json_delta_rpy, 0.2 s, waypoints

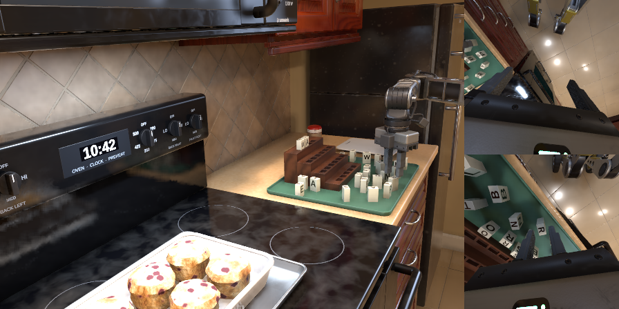R 309 -321 64, 0 0 -100, -24 97 0, 29. L 280 -12 276, 0 0 -100, 0 100 0, 110. Camera 1006 612 470, -22 -93 -29, -97 25 -6

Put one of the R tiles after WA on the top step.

{"right": {"position": {"x": -0.7, "y": -0.7, "z": -7.0}, "rotation": {"roll": 0.0, "pitch": 0.0, "yaw": -0.1}}, "left": {"position": {"x": 0.0, "y": 0.3, "z": 0.0}, "rotation": {"roll": 0.0, "pitch": 0.0, "yaw": 0.1}}}
